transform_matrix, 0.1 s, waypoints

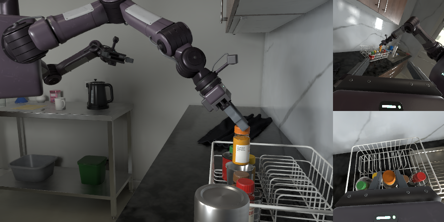R 496 -705 239, 45 -50 -74, -74 -67 0, 38. L 498 34 409, -12 -99 -7, -97 10 24, 110. Camera -61 -1167 404, 56 81 -19, 82 -57 0
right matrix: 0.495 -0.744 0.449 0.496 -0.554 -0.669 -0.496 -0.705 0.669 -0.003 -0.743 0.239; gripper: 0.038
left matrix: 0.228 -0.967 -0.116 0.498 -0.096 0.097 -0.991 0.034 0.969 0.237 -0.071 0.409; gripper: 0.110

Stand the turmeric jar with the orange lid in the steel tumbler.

right matrix: 0.495 -0.743 0.450 0.496 -0.553 -0.669 -0.496 -0.706 0.670 -0.003 -0.742 0.191; gripper: 0.020
left matrix: 0.227 -0.967 -0.116 0.498 -0.095 0.097 -0.991 0.034 0.969 0.236 -0.070 0.408
